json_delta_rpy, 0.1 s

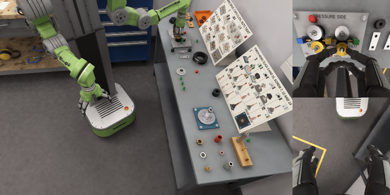R 430 -160 974, 0 0 -100, 0 100 0, 126, tips 18 -74 147, 18 74 147, -18 74 147, -18 -74 147. L 126 623 871, -2 -3 -100, 89 -45 0, 21, tips 18 19 146, 18 -19 146, -18 -4 142, -18 7 143. Base. Camera 950 -231 1761, -45 32 -83, 56 83 2

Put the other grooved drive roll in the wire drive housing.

{"left": {"position": {"x": -0.3, "y": 0.3, "z": -2.8}, "grip": 0.05}}
